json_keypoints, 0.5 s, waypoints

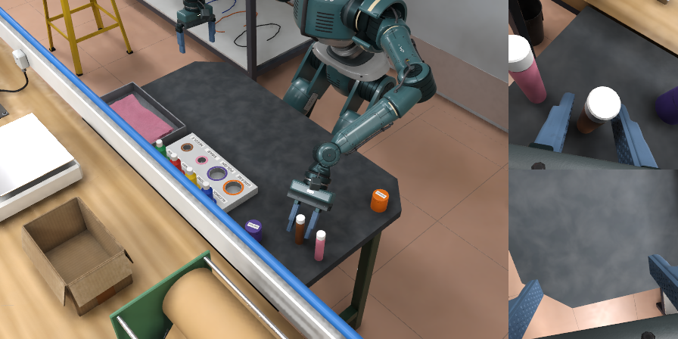R 411 -235 165, 8 9 -99, 100 0 8, 110. L 637 492 51, 65 25 -71, 36 -93 1, 40. Base. Camera 1327 1142 1212, -45 -54 -71, -76 65 -1
{"right": {"points": [401.2, -245.5, 283.9, 346.1, -235.1, 159.5, 475.7, -234.7, 170.0]}, "left": {"points": [559.1, 462.0, 137.2, 648.3, 464.1, 51.6, 626.7, 519.6, 51.2]}, "base": [0.0, 0.0, 0.000]}

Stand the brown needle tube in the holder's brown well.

{"left": {"points": [559.1, 462.0, 137.2, 646.6, 468.4, 51.6, 628.2, 515.5, 51.2]}, "base": [0.0, -0.3, 0.000]}
